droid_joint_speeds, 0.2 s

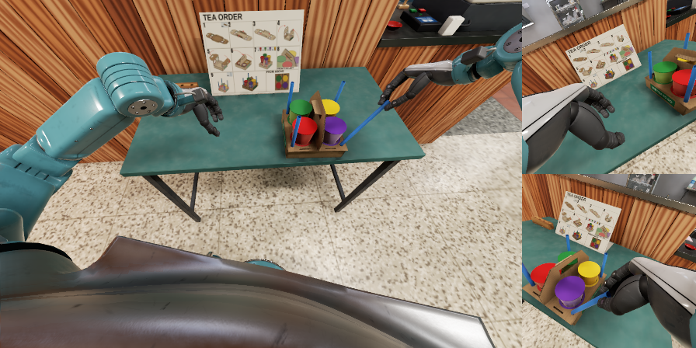R joints 76 39 -45 64 85 -75 5, 634 -255 208, -21 40 -89, 95 32 -8, 6, tips 15 35 125, 24 56 126, 6 55 125. L joints 48 52 -36 134 43 -90 78, 475 202 193, 9 -33 -94, -97 -26 0, 41, tips 15 -18 124, 24 -75 125, 6 -75 125. Torso joints 274. Base. Camera 148 13 532, 50 10 -86, 20 -98 0

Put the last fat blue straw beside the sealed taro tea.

[-0.02, 0.04, -0.04, 0.19, -0.11, 0.04, 0.10, 0.97, 0.000, 0.000, 0.000, 0.000, 0.000, 0.000, 0.000, 0.000, 0.000, 0.00, 0.00, 0.00, 0.00, 0.00, 0.00, 0.00, 0.57, 0.000, 0.000, 0.000, 0.000, 0.000, 0.000, 0.000, 0.000, 0.000, 0.000, 0.000, 0.000, 0.00]
